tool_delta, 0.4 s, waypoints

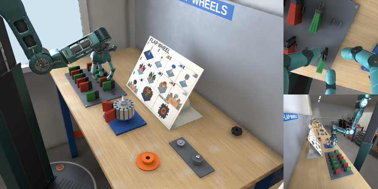R -193 645 1101, 0 100 1, 34 1 -94, 41, tips 0 -29 152, 25 14 152, -24 14 152. Base. Camera 765, 0 56 83, 100 0 0

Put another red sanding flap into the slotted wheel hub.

R516410541499500475501t500500500i500500500m500500500 B500500500
